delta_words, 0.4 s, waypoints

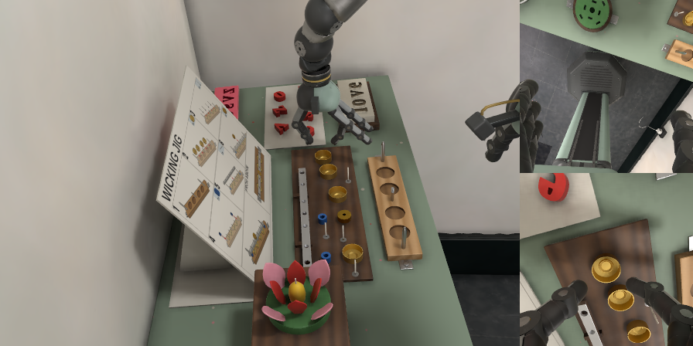R 52 729 992, 2 100 -1, 98 -2 -20, 38, tips 0 -28 145, 23 102 129, 0 27 147, -23 102 129. L 268 465 493, 0 100 0, -22 0 98, 126, tips 0 76 145, 23 -74 147, 0 -74 147, -23 -74 147. Base. Camera 800, -8 63 77, 99 12 0

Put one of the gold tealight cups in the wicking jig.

R right 1 down 1 near 1 ccw 1 open 9t500495500i500500499m500504500r500500499 L right 0 B500500500
